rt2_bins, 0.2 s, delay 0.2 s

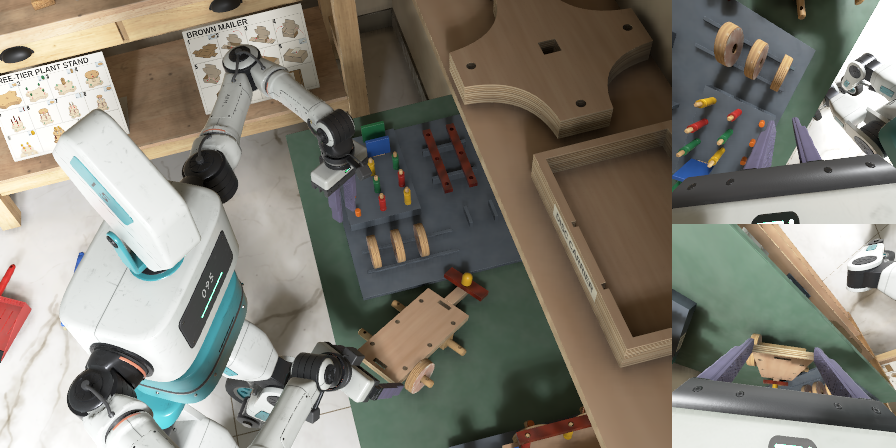R 425 31 87, 22 47 -86, -91 42 0, 110. L 259 380 113, -3 -8 -100, -42 -90 8, 32. Base. Camera 735 -601 1587, -27 52 -81, 95 30 -12

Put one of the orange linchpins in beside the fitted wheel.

0 128 128 128 128 128 128 56 131 136 116 132 127 127 192 128 128 128
